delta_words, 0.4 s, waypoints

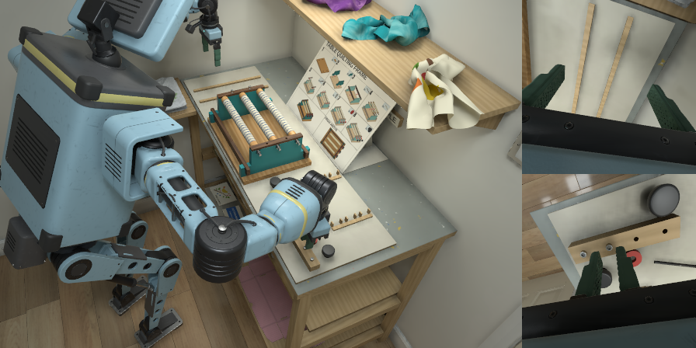R 152 923 659, -1 100 0, -35 -1 94, 20. L -166 821 1443, 0 100 0, -45 0 89, 110. Base. Camera 992, 2 71 70, 100 -3 0

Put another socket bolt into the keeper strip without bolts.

R left 1 down 25 away 1 tipright 1 L right 0 B500500500
